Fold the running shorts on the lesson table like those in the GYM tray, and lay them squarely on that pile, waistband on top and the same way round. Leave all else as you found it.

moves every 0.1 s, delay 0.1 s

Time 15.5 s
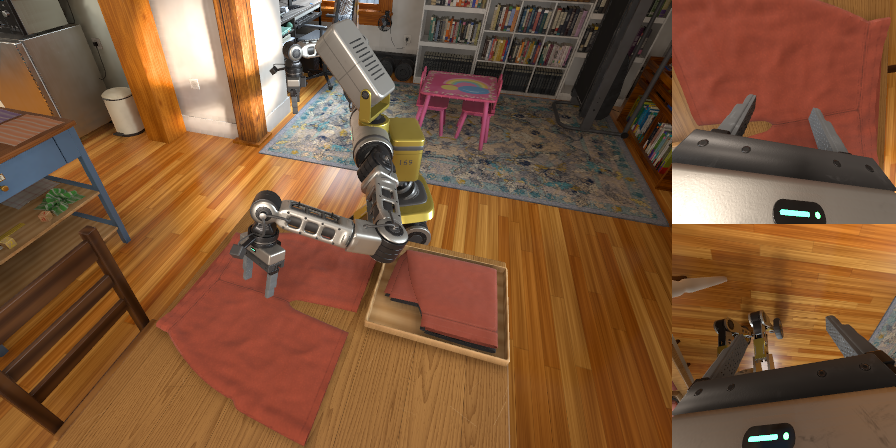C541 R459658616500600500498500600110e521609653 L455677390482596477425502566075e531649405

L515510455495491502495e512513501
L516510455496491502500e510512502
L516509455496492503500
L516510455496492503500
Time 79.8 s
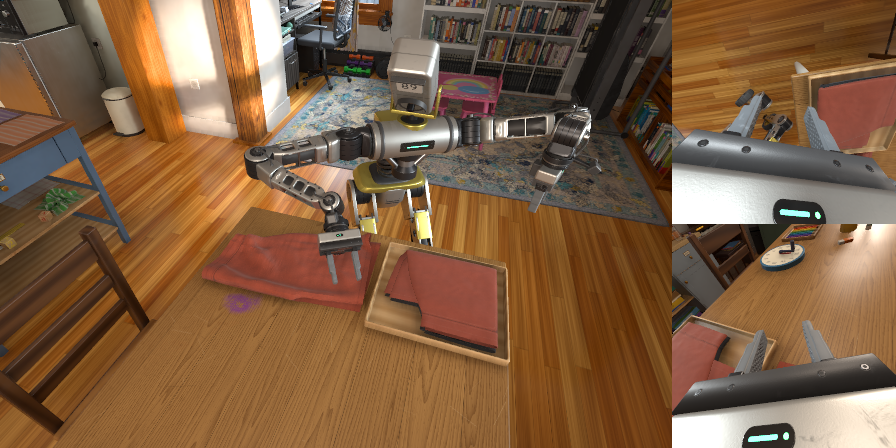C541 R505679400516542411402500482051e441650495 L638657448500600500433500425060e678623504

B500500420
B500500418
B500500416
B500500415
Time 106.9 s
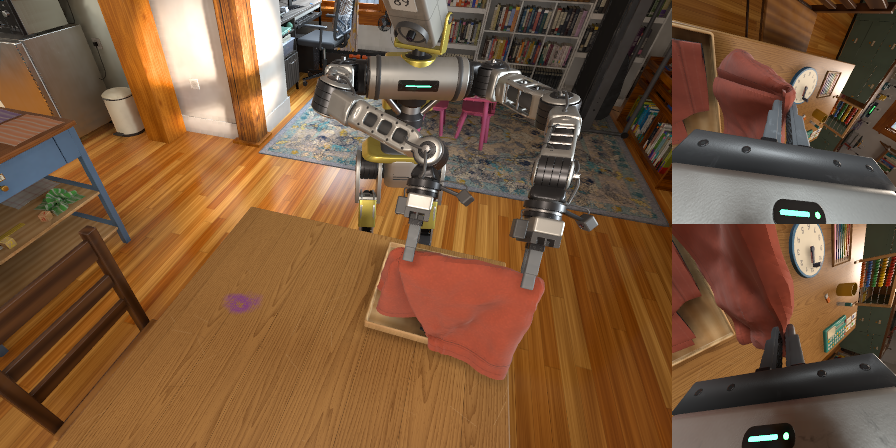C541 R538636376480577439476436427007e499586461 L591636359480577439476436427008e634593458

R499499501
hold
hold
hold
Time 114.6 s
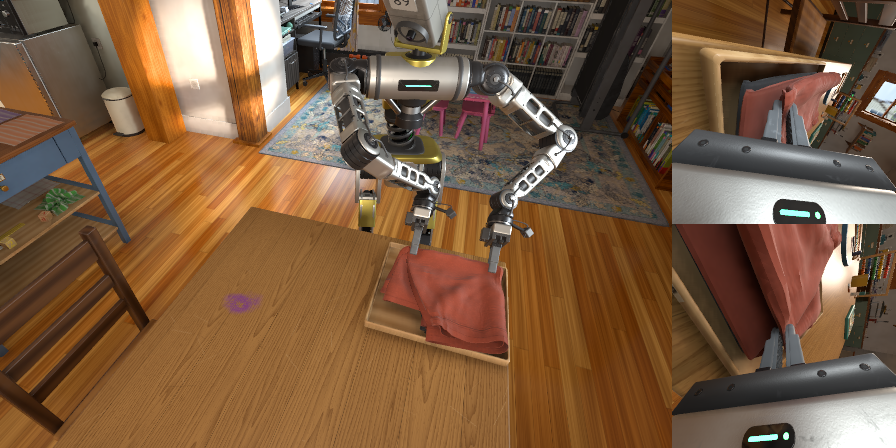C541 R559697440475557422482418445007e517623464 L612697423475557422482418445008e676640510

R503505508 L503505508e501504510
R503504507 L503504507e500504509
R502503507 L502503506e500503508
Re498506502
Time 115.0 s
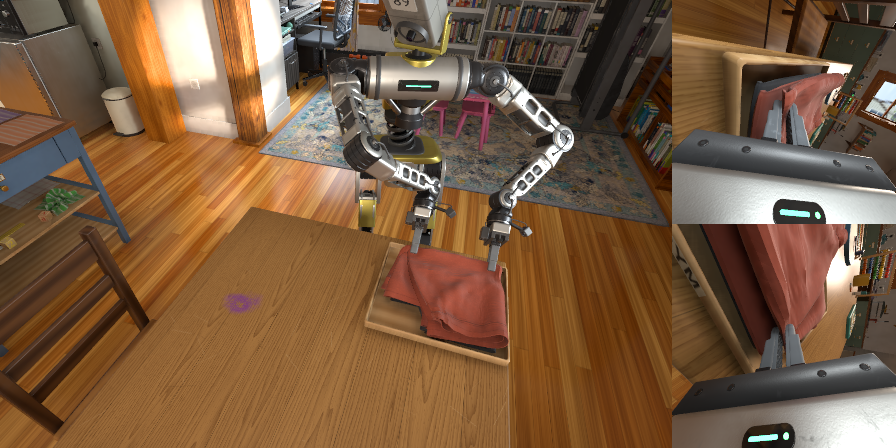C541 R561699443475557422482418445007e519625466 L613699426475557422482418446008e677642515

L501501502
hold
hold
hold
hold
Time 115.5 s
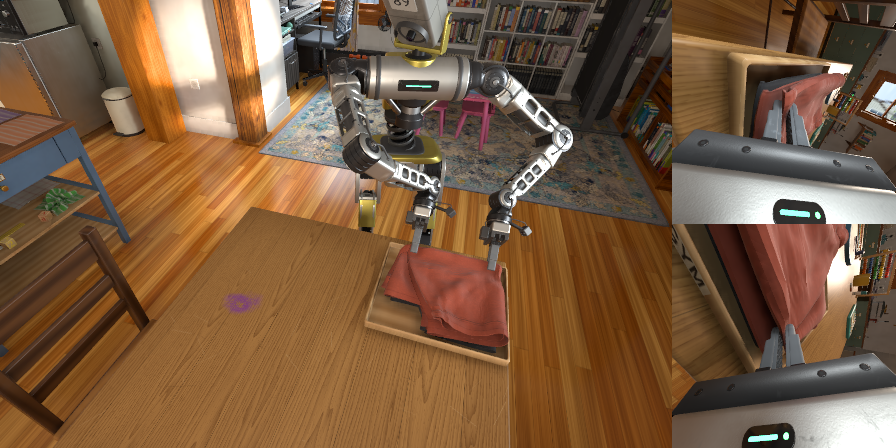C541 R561699444475557422482418445007e519627466 L613699427475557422482418446008e677642516

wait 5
L500500500
hold
hold
hold
R500500502 L501500502
R501501504 L501500503e500502506
R501501505 L501501504e499504508
R501501504 L501501505e499503507
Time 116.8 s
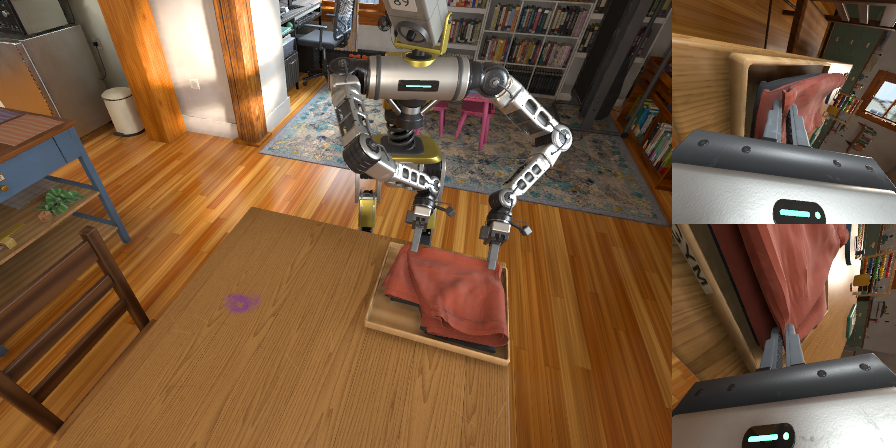C541 R561699445475557422482418445007e519627466 L613699427475557422482418445008e677643517

R500500503 Le500501504
hold
hold
R500500500
hold
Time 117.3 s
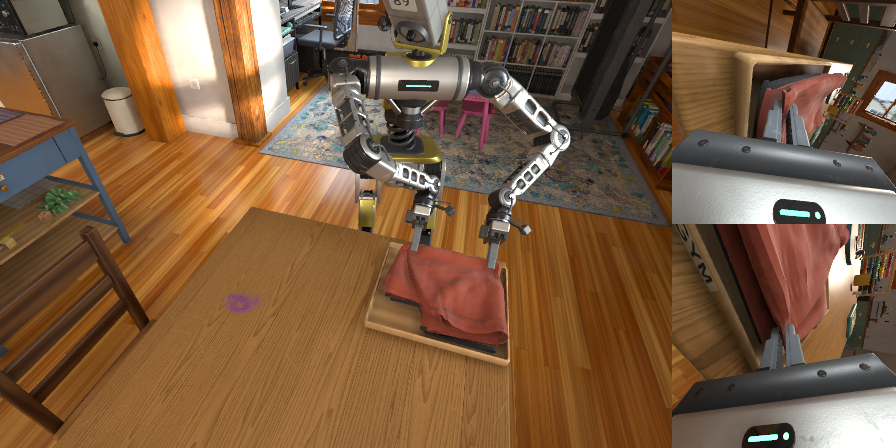C541 R561699446475557422482418445007e519627467 L614699428475557422482418446008e676643518

R500500500500500500505 L500500500500500500510
R500500500500500500503 L500500499
R499499498500500500508 L500500499500500500509
R499498498 L499498498e498504503
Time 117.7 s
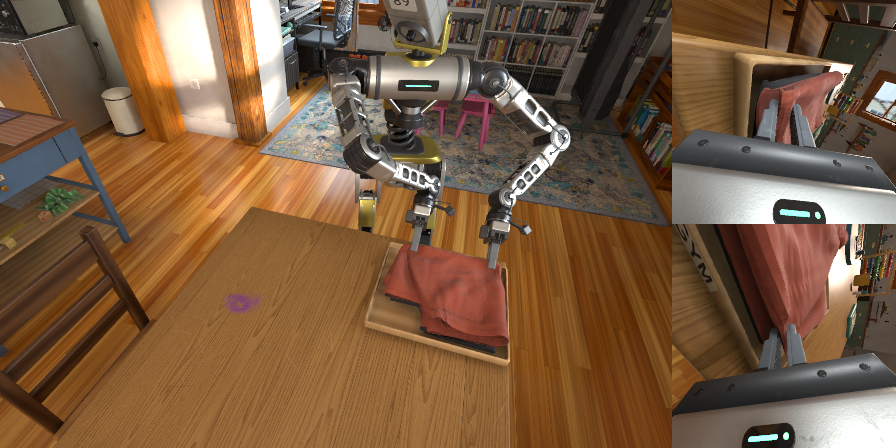C541 R561699446475557422483418445010e519627467 L614699428475557422482418446020e676643518

R500497499 L499497499e498504504
R501496502 L500496502e500502506
R502494505 L502495506e502499508
R504493510 L504493511e505495510
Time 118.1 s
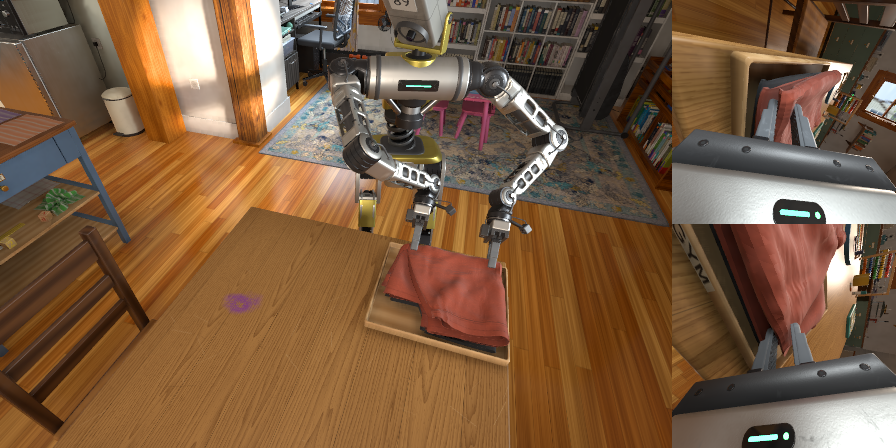C541 R561698446475557422483418445020e519627466 L614698428475557422482418446020e676644520

R505492515 L505491514500500500503e508493513
R505490515 L505490514e508492512
R504489512500500500508 L504489512500500500505
R503489507503500499500 L503488507502500499500
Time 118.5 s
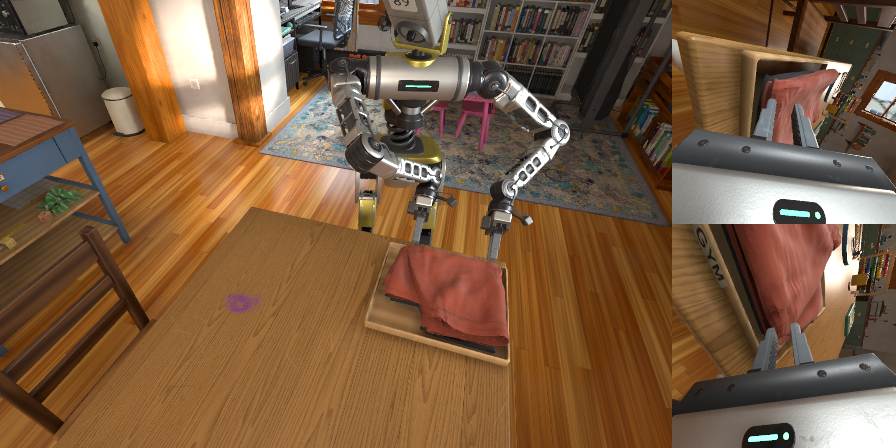C541 R563694452475557422482418445020e521626466 L616694434475558422482418445028e678642525

R501489504507500497508 L501489503507500498507
R499488501510501496500 L500489501510500497500
R499488501511501496506 L500488501511500496506
R499487501511500497500 L500487501512500496500
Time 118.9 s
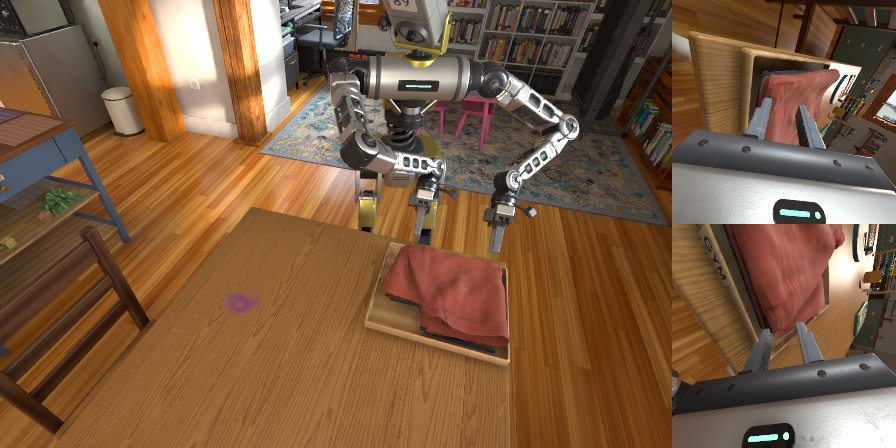C541 R563689453477567429479425437041e517623465 L616689436477566429480425437041e682636522

R497485500511500497506 L499485500512500496506
R496484499511500496500 L498484499511500496500
R495483499511500496507e480484496 L498483498511500496507
R495482498511500496500 L497482496511500497500
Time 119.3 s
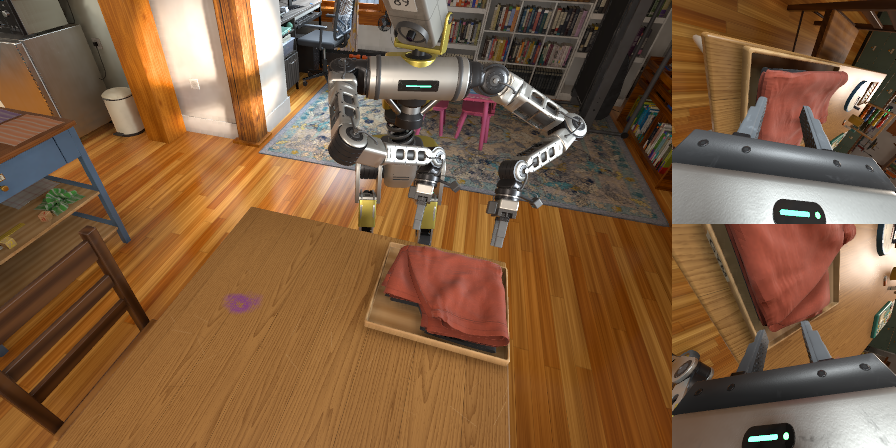C541 R562683453481579441475438425054e509618462 L616683436481579441476438425054e682633514

R494481496511500497506 L497480494511500497506
R492480495511500497500 L496479492511500496500
R492478494511500496500 L495478490511500496500
R494483495508500497500 L495484492508500497500
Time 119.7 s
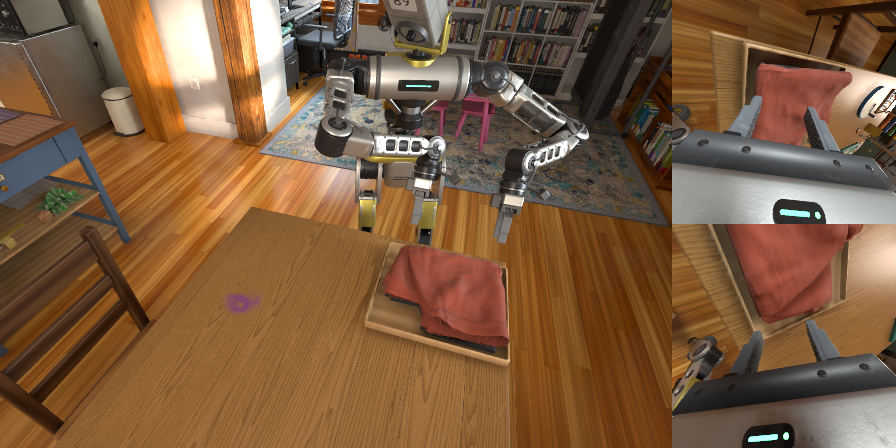C541 R559674452485588455473453416060e500611461 L614674433485588455473453416060e679633505

R497492497 L498493497504500499500
L500499500
hold
hold
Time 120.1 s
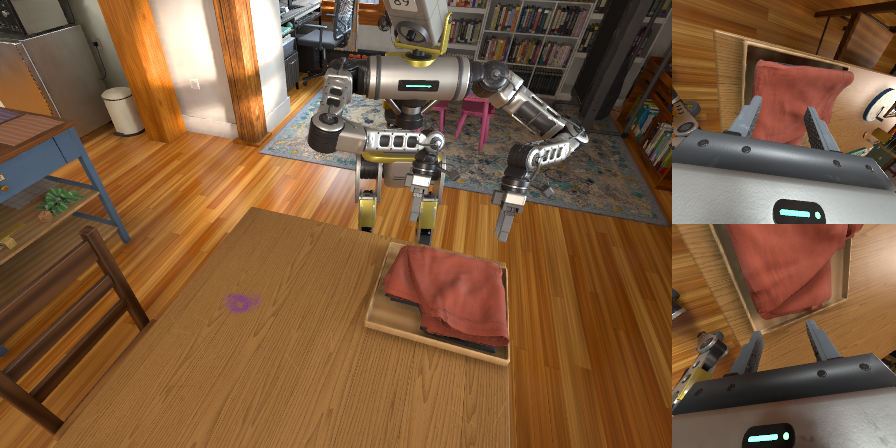C541 R558671451486591460472458414060e495609461 L613671431486591460472458414060e676633499

hold
L496501492500505495504
L492501485500511490508
L489500481500513487500
L490500482500513487505
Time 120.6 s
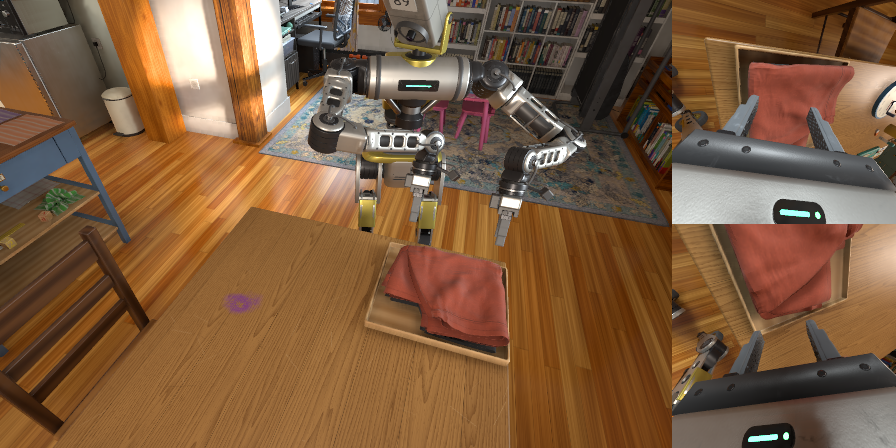C541 R558671451486590460472457414060e495609461 L611671427491592461460461417068e672634494

L490500482499513487500
L491501482499512487504
L491501482500512487500e483494479
L491501482500513488504
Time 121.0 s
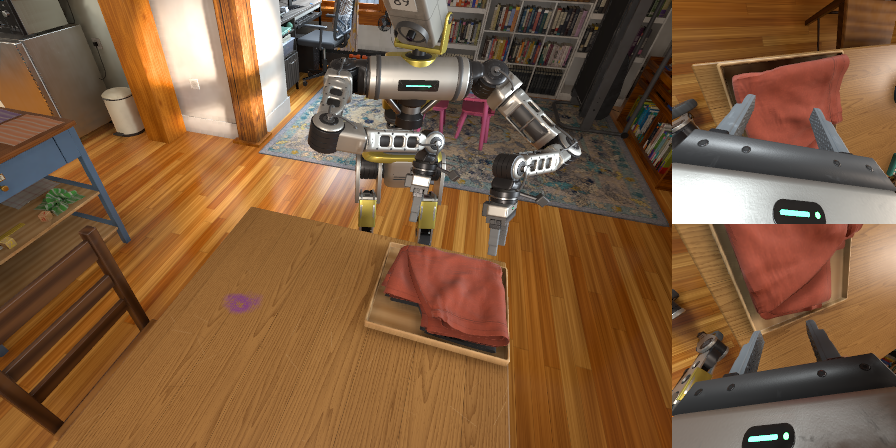C541 R558671451486590460472457414060e495609461 L607671419502592462438471427077e664635484

L491500482500513488500
L491501482500512488505
L492501482499512488500
L492501483499513487504
